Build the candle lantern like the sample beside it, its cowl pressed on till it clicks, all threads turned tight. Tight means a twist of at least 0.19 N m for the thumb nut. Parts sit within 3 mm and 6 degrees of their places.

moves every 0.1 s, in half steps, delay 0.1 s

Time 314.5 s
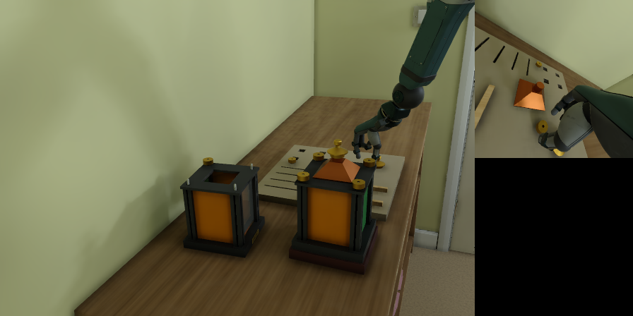C523 R586632542500600500449500586026t515519624i515576626m506543574e625501484

R498528501498502501500
R497534502
R498528501500500500500
R500516497
hold
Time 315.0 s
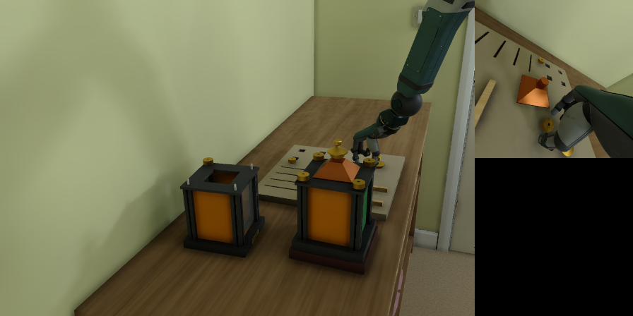C523 R586638542500600500450500586026t515519624i515576626m506543574e623506487

hold
R500500500t500507500i500493500
Rt500513500i500487500
Rt500513500i500487500
Rt500505500i500495499
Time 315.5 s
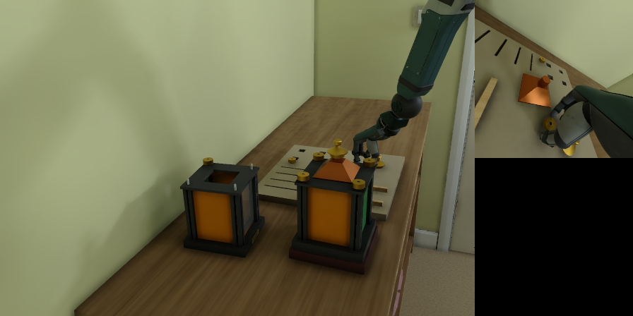C523 R586638542500600500450500586011t515529625i515566626m506543574e623506487

Rt501504499i501494498m500500499
Rt501510497i502488496m500500497
Rt502517495i503483495
Rm500500497
Rt501516495i502484495m500500497
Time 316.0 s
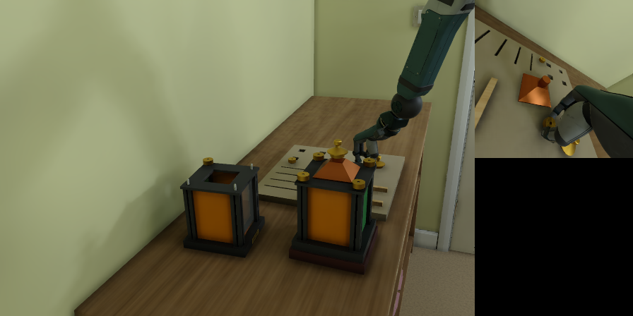C523 R586638542500600500450500586008t515530624i516563625m506543571e623506487

Rm500500497
Rm500500497
hold
Rm500500497
R500498500
R500488500
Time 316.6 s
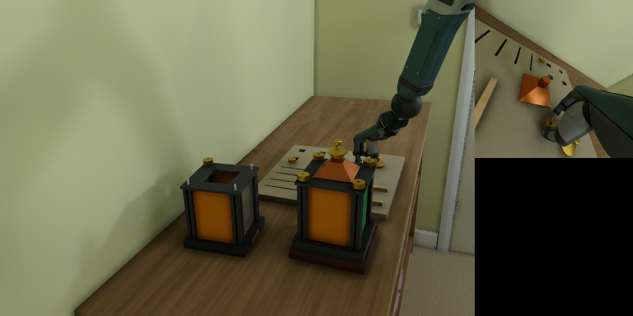C523 R586638542500600500450500586008t515530624i515563625m506544567e623506487

R500474500m500500497
R500454500
R496438495
R478430481500494500500m500501499
R459436463499488498500
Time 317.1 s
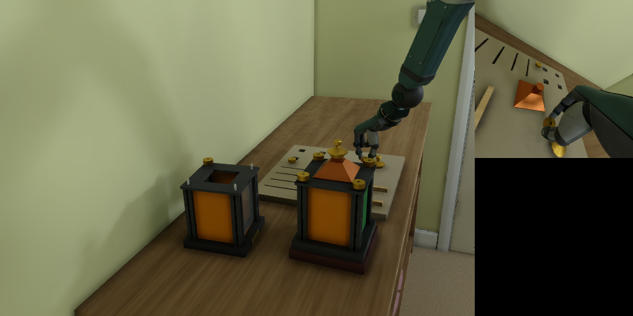C523 R585628542499600500449500586008t515530624i515563625m506544563e626497480

R442452446499484498500
R429466436500480500500
R421474429500478500500
R420474428500478500500
R420474428500478500500
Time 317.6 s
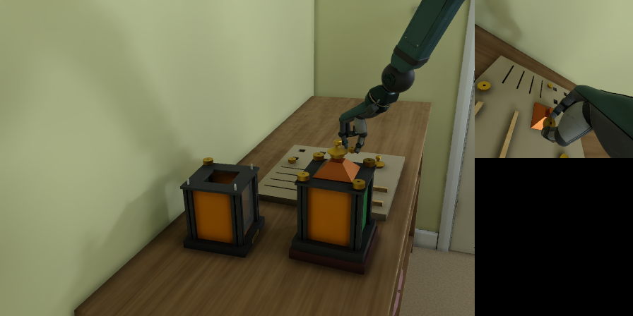C523 R569617527500600500435500576008t515530624i515563625m506545563e622491468

R420474428498478501500
R419472426498478501500
R419472426498478501500
R420474428500478500500
R420474428500478500500
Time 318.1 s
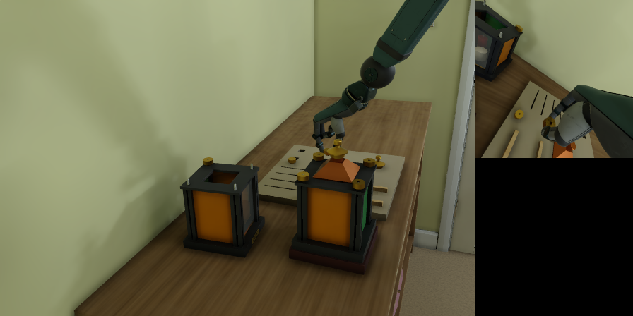C523 R549610508500600500421500562008t515530624i515563625m506545563e617489459

R419474426498480501500
R420474425498480501500
R421474427500480500500
R421474427500480500500
R420474425498482501500
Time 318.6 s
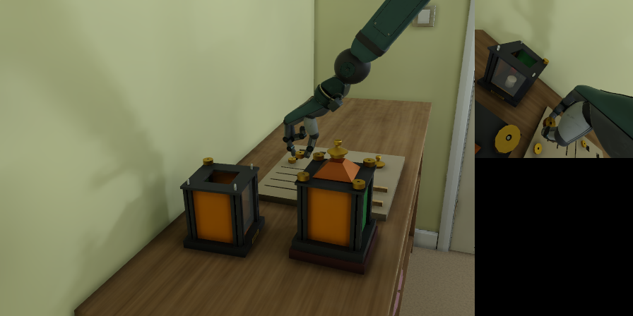C523 R528603490500600500411501546008t515530624i515563625m506545563e611489451

R421474427498482501500
R421474427500482500500
R421472427500482500500
R421474427500484503500
R423476428500484503500
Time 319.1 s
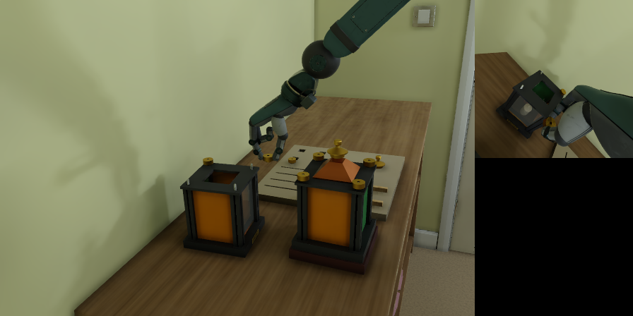C523 R508596471501600499405501531008t515530624i515563625m506545563e604492444

R427486430500486500500
R434500437500488500500
R457520457500492500500
R480532480
R495526494
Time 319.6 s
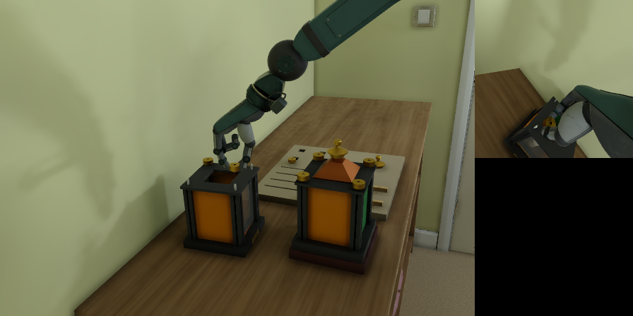C523 R493597457501600499402501520008t515530624i515563625m506545563e596500440

R499510498500500503500
hold
hold
hold
hold
hold
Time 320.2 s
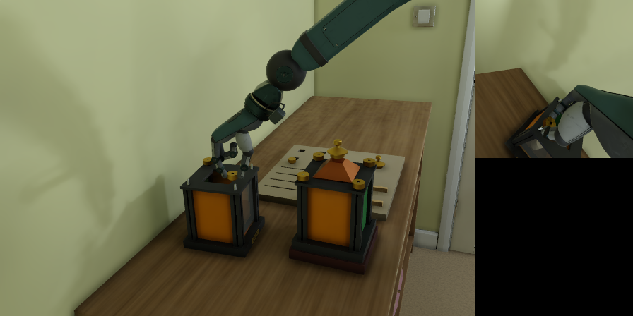C523 R492599457500600499402500520008t515530624i515563625m506545563e595500440

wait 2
R502502499502498499500
R503504498502496499500
R504506495503494498500t500516495
R504508495503494498500
R502510496
R502510499502498499500
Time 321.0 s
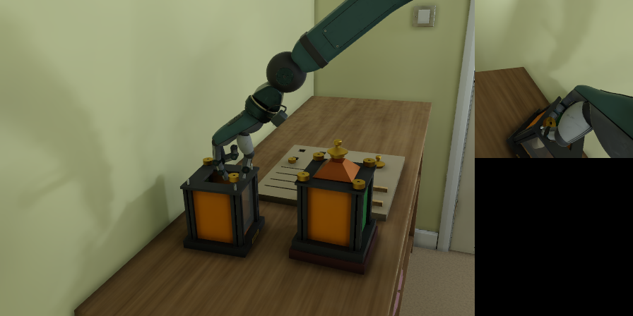C523 R493600456501600502401501517008t515530624i515563625m506545563e595501440

R502510499
R500510500
R500510500
R500510500
R500508500
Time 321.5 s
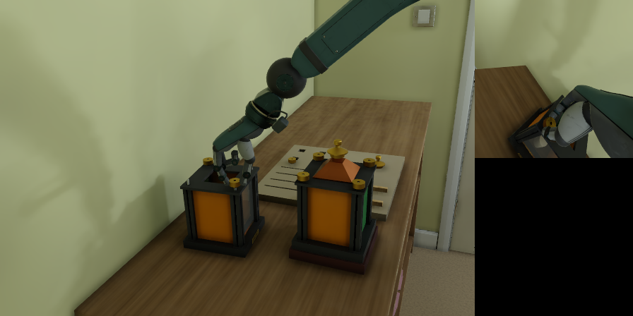C523 R493603456502600502401501516008t514531624i515563625m506545563e594502440

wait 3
Rt501515496i502486496m500500501
Rt500501499i500499499m500500502
Rt499495500i500505500m500500503
Rt496496500i504504500
Rt490499500i509501500m500500502
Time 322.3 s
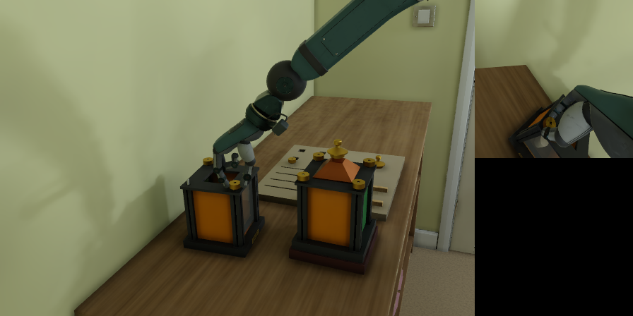C523 R493604456502600502401501516012t514528624i515566625m506545565e594502440

Rt487504500i513496500m500500502
Rt488507500i512493500
Rt495509500i506492500m500500502
Rt504512499i497488498
Rt511516498i492484495
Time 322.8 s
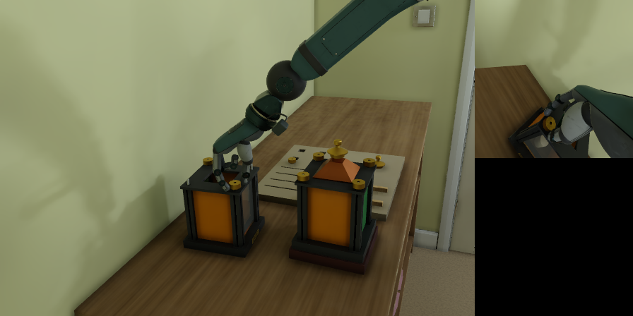C523 R493604456502600502401501516003t500534624i530560625m506544568e593502440

Rt515511499i493488496m500500501
hold
Rt514510498i495490496
Rt513512497i495489495
Rt513513495i495488494
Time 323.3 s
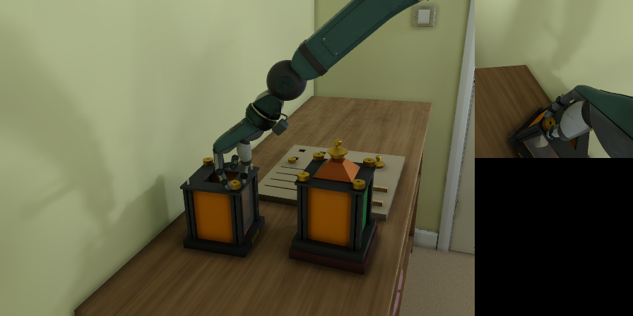C523 R493604456502600502401501516003t505533625i525559626m506544569e594502440

Rt513514495i495487494
Rt513515494m500500501
Rt512517494i496485494
hold
Rt503500500i496501500
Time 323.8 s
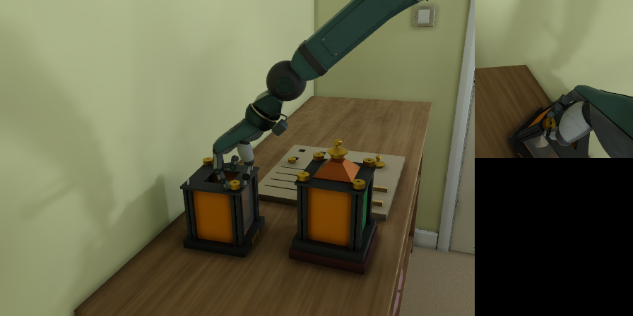C523 R493604456502600502401501516008t512531624i518562625m506544570e593502440

Rt502498500i499503500
Rt501496500i499505500
Rt499497499i502503499
Rt493499500i506501500
Rt488503500i512497500
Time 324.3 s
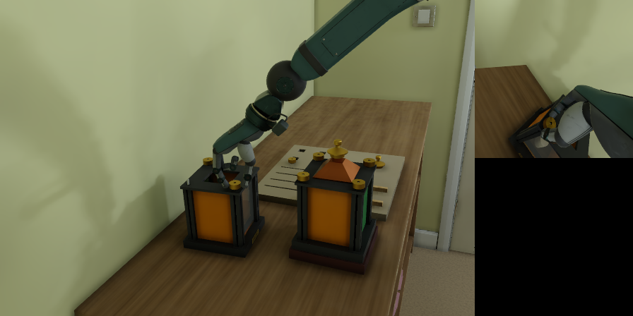C523 R493604456502600502401501516014t513527624i516567625m506545570e593502440

Rt487507500i513494500
Rt491508500i508492500
Rt500511499i500490498
Rt509514498i494486496
Rt513516497i492484495
